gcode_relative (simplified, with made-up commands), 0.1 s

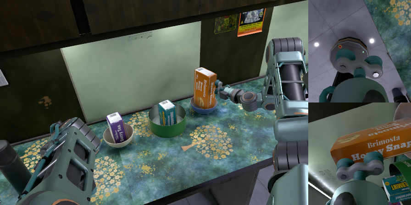R 378 -758 200, 86 -51 -8, -6 6 -100, 40. L 559 -5 253, 0 0 -100, 0 -100 0, 40. Camera 197 188 795, 41 -71 -58, -89 -44 -9

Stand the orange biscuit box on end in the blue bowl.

T1 G91 G1 X-8.3 Y4.7 Z8.7 A1.8 B3.5 C-0.1 S40.0
